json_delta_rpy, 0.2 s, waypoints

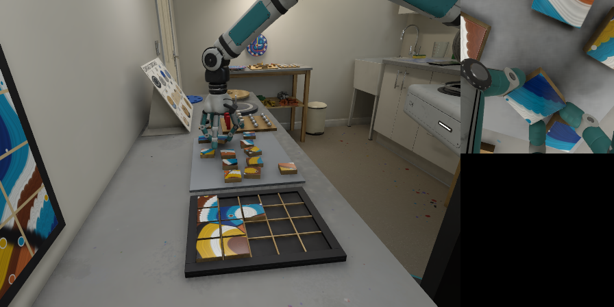R 700 -112 41, 0 0 -100, 98 -20 0, 47, tips 0 -31 147, 109 -35 133, 18 26 146, -18 26 146, -107 -35 134. Camera 451 714 364, 23 -88 -41, -97 -24 -4

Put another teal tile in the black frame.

{"arm": {"position": {"x": -15.2, "y": 44.0, "z": 10.3}, "rotation": {"roll": 0.1, "pitch": -1.5, "yaw": 4.2}, "grip": 0.20, "thumb": {"thumb_x": 0.0, "thumb_y": 2.3, "thumb_z": -0.8}, "index": {"index_x": -1.6, "index_y": 0.5, "index_z": 1.3}, "middle": {"middle_x": -0.5, "middle_y": -1.7, "middle_z": -0.6}, "ring": {"ring_x": 0.8, "ring_y": -1.7, "ring_z": -0.7}, "little": {"little_x": -1.7, "little_y": -0.9, "little_z": -2.3}}}
